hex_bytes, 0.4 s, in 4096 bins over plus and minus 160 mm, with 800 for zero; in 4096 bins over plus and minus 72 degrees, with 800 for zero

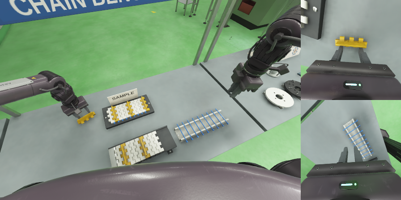R 366 420 327, 0 100 0, -9 0 -100, 19. L -398 634 331, 0 100 0, -78 0 -63, 50. Base. Camera 668, 0 83 56, 100 0 0

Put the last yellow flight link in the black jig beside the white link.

800800800800800800D398017FD8DE8008008008C5800800800
